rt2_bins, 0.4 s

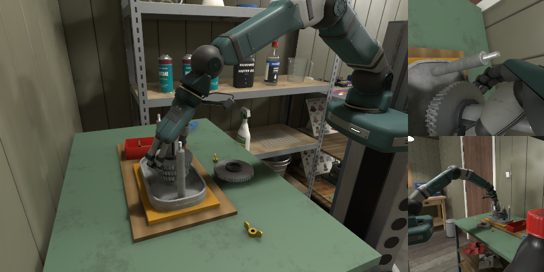R 735 225 901, 14 -33 -93, 67 73 -16, 70, tips 14 5 125, 25 90 125, 7 90 125. Camera 716 764 1176, -11 -92 -38, -99 12 1

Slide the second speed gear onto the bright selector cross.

0 128 128 128 129 128 128 43 128 101 130 129 145 128 128 145 129
